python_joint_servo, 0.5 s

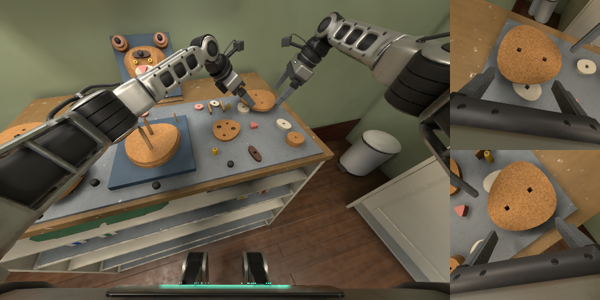R joints 93 21 -96 29 121 -82 -74, 637 -196 63, 7 43 -90, 99 -17 -1, 105. L joints 76 4 -62 49 80 -65 -29, 625 -68 60, 25 -59 -77, -92 -40 0, 104. Torso joints 345. Base. Head 0 50. Camera 117 0 353, 64 0 -77, 0 -100 0
right.servo_j([1.618, 0.363, -1.673, 0.514, 2.104, -1.436, -1.284])
right.gripper.move(0.105)
left.servo_j([1.331, 0.062, -1.081, 0.862, 1.400, -1.133, -0.508])
left.gripper.move(0.104)
torso.move(0.345)
base.move(0.000, 0.000, 0.000)
head.move(0.001, 0.872)

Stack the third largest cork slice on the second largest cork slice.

right.servo_j([1.606, 0.360, -1.670, 0.505, 2.100, -1.428, -1.296])
left.servo_j([1.317, 0.067, -1.087, 0.880, 1.387, -1.121, -0.488])
